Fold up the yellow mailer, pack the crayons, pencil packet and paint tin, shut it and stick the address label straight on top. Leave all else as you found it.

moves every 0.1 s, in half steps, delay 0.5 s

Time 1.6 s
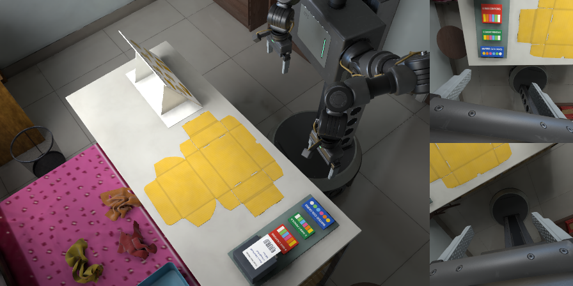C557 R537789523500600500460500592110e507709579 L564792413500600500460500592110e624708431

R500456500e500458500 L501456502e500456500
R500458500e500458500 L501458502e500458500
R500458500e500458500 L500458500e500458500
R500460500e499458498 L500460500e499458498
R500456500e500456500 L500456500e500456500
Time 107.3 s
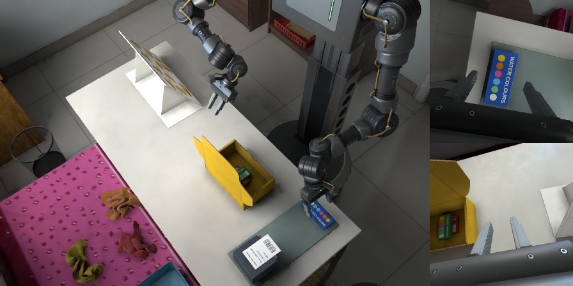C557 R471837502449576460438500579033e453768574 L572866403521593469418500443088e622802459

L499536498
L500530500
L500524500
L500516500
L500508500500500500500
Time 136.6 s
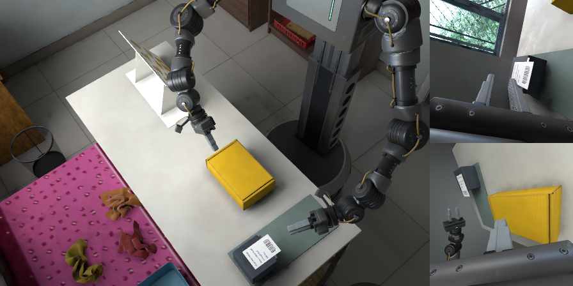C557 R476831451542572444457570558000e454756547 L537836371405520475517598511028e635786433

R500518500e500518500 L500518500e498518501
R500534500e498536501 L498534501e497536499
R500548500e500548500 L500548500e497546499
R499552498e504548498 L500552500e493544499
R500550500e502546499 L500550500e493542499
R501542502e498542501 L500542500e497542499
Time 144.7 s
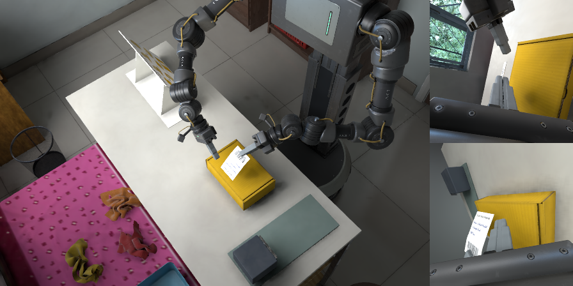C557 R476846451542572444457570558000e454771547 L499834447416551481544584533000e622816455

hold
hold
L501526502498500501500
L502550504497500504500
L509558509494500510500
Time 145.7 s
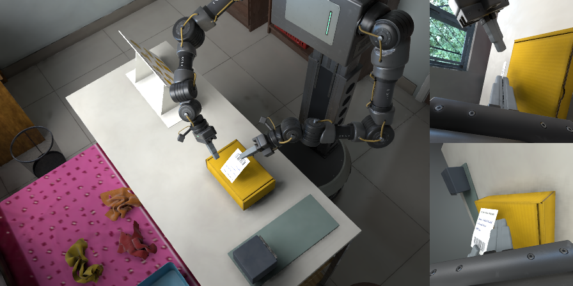C557 R476846451542572444457570558000e454771547 L500841447414548480541586531000e625818459

L513532507487500515500
R502502499501502502500 L509528504490500516500
L504518504494500510500
R500500500500500500500
hold
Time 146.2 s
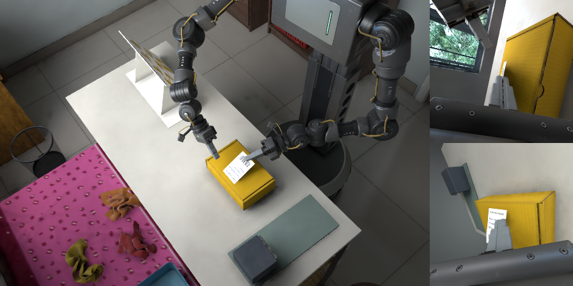C557 R476846451542572444457570558000e454771547 L505851451408531476526594519000e631820468

hold
hold
R525520465
R547540434
R562548427
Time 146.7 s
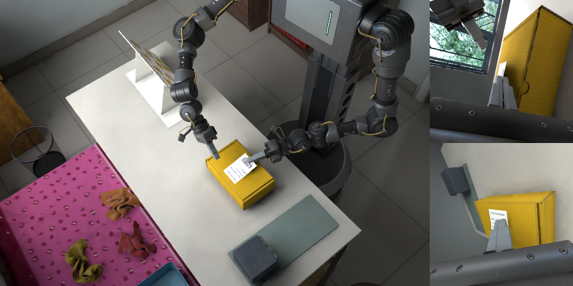C557 R476847451541572444457569558000e454771547 L506855452406523474520597515000e632820470

R556544443 L500500496
R539534467
R521526487
R506518499
R501514502 L498500501500500500512
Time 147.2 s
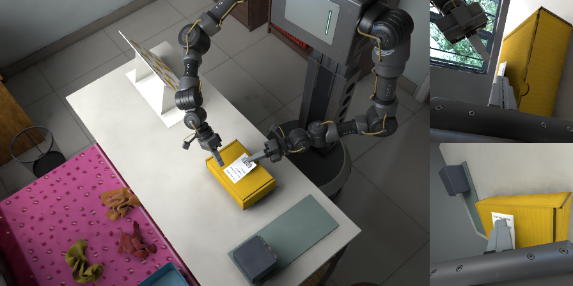C557 R483853441541572444457569558000e463775536 L506855452406523474520597515000e632820470

R501516502
R499518503 L504500503501500502500
R499518503 L523492506
L541484511502500499500
L524482499509500487500
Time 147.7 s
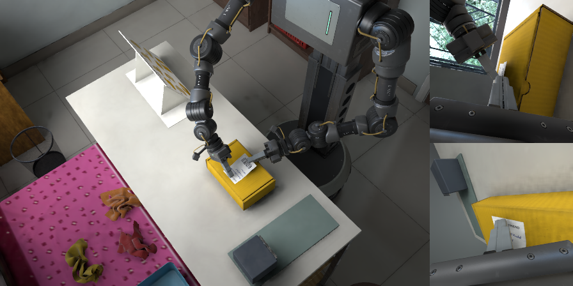C557 R489858437541572444457570558000e470778530 L506855451406523474520597514000e631820470

L487486482517500476488
L462496472521500471500
L461510475521502471500
L463510476521502470500
L465506475522500469500
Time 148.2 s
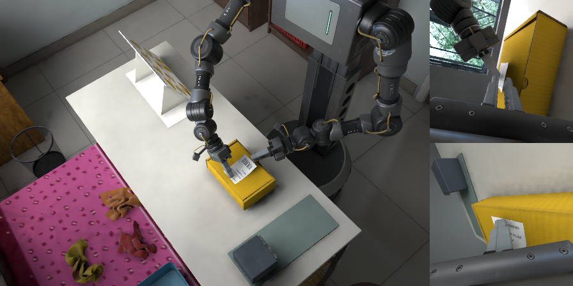C557 R489859437542571443457570557000e471779530 L511853453406524474520597516012e636820471

L465502475522500469500
L463504476520500472500
L465518479511500481500
L470530486
L480530492
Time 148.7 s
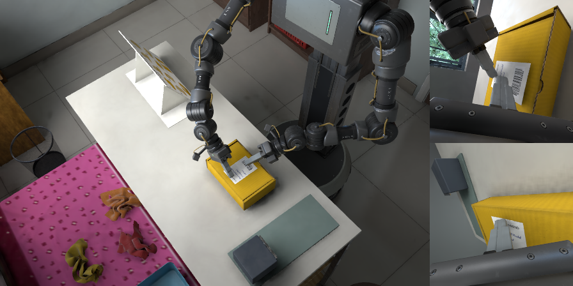C557 R489859437541571443457570557000e471779530 L503853447416550481543584532000e628818461

L495522498
L524514517502500499500
L551508535
L566510547
L566510547
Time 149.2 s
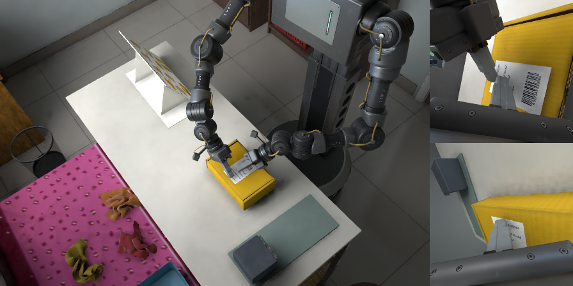C557 R489859437542571443458570557000e471779530 L495857443425565488556572541000e613815454

L542500535
L511488517
L471486496
L445494485
L432500476
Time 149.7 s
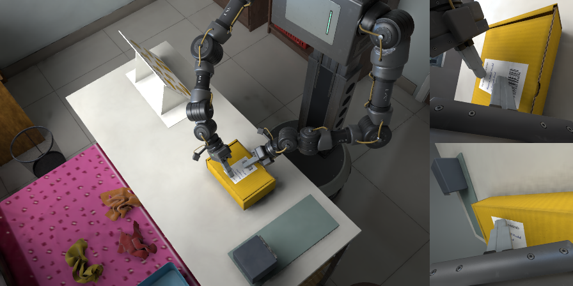C557 R489859437542571443457570557000e471779530 L506859451425565488555572541000e624817457

L435504477
L454510485
L482516496
L515516513
L538510528
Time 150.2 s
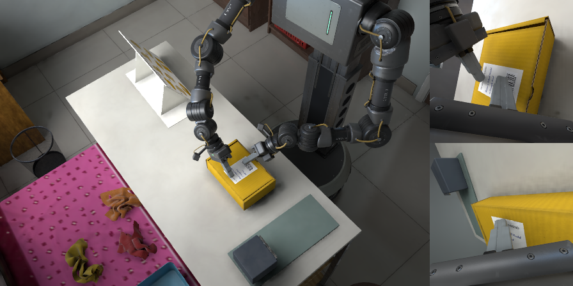C557 R489859437542571443457570557000e471779530 L499857450425565488556572541000e617817457

L555508542
L554506545
L538496526
L518486500
L499484467
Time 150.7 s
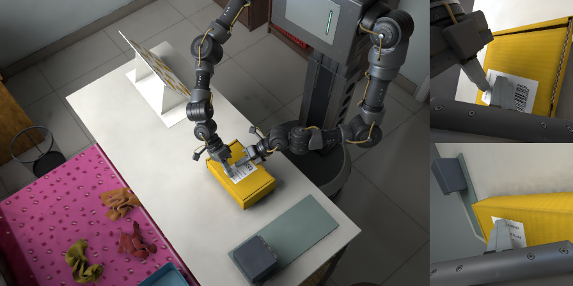C557 R489859437542571443458570557000e471779530 L495858450425565488556572541000e613817457

L487492442
L480496429
L477498427
L458502420
L442506420
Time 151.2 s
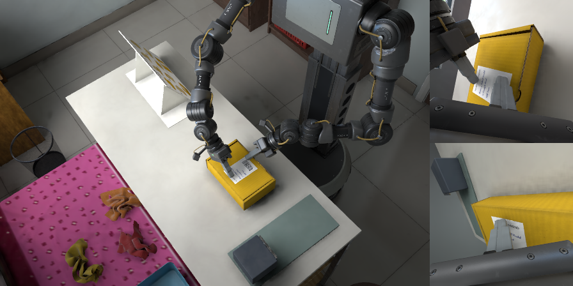C557 R489859437542571443457570557000e471779530 L505856455425565488556572541000e623818459

L451514446
L479520479
L517516512
L547508535
L564508546
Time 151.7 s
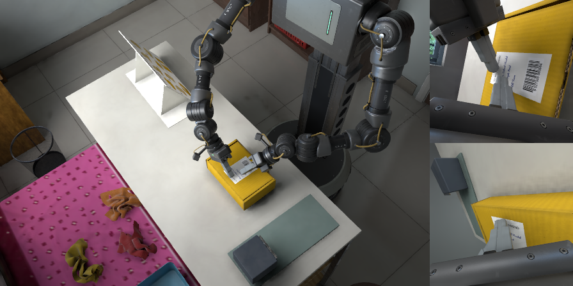C557 R489859437542571443457570557000e471779530 L496856436425565488556572541000e613813449

L564508546500500500500e570516528
L561508546
L557508543
L538506528
L517506512
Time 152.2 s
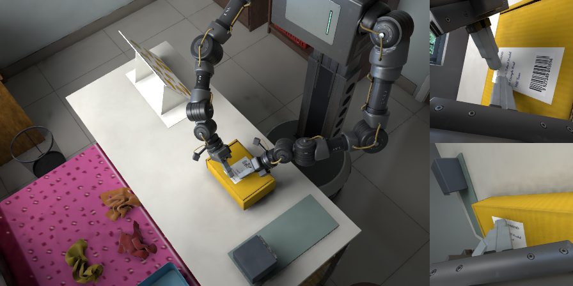C557 R489859437542571443457570557000e471779530 L501858438425565488556572541000e618814450

hold
hold
hold
R495502503 L500490500
R493486504 L501474497
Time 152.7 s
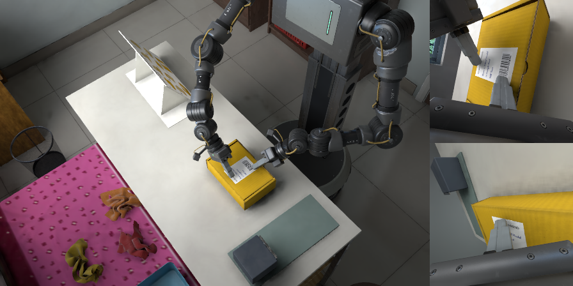C557 R490859437542571444457570557000e471779530 L512859447425565488555572541000e630816455

R489460510 L505450488
R481438521500500500540e447468538 L514436479500500500540
R459444543500500500540 L530444462500500500540
R438464560500500500540 L545462446500500500540
R424476567500500500540 L553472436500500500539
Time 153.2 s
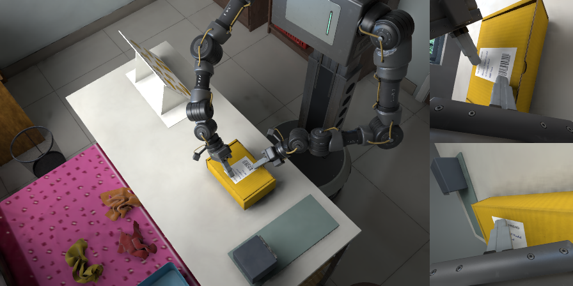C557 R489858437541572444457569558000e469778531 L512857446425565488556572541000e630816454

R421480566500500500533 L553474436
R421480566 L552474434
R423478570e462472557 L553474436
R424476567e464466554 L553474436
R428480563 L548476440
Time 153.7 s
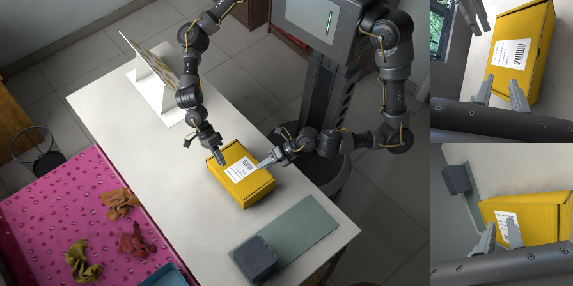C557 R477847448541572444457569558036e455772545 L521845436425565488556572541045e638809444

R455490540 L530484462
L513494485
R498500501 L502500499
hold
hold
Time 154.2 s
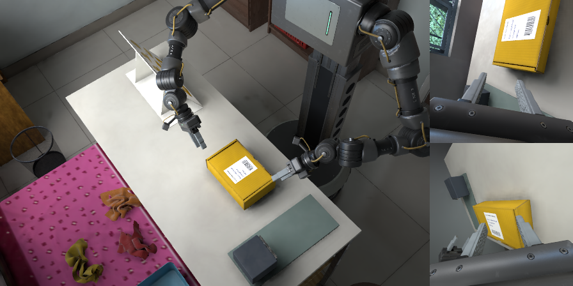C557 R457841465540572444457569558055e446765559 L534838419425565488556572541055e650797433

hold
hold
L500502500
L500502500
hold
hold
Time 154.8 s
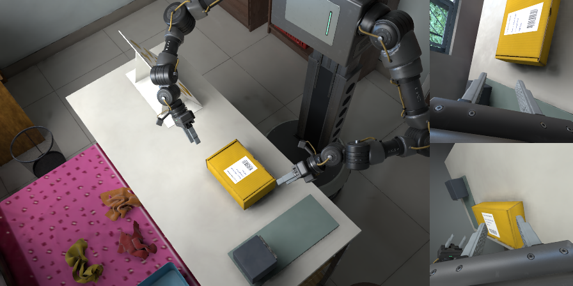C557 R455840467541572444457569558055e445765561 L536837418425565488556572541055e651795432

hold
hold
hold
hold
hold
hold
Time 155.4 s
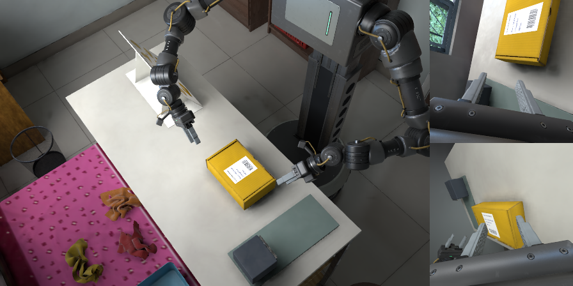C557 R455840467541572444457569558055e445765561 L536837418425565488556572541055e651796432

hold
hold
hold
hold
hold
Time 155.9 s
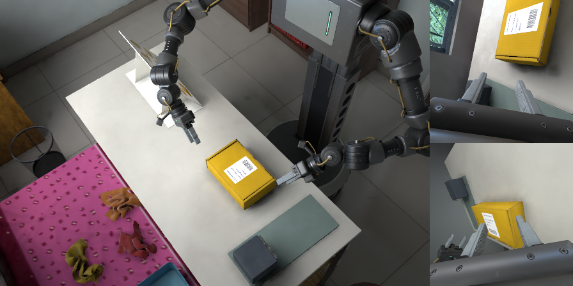C557 R455840467541572444457569558055e445765561 L536837418425565488556572541055e651796432

done
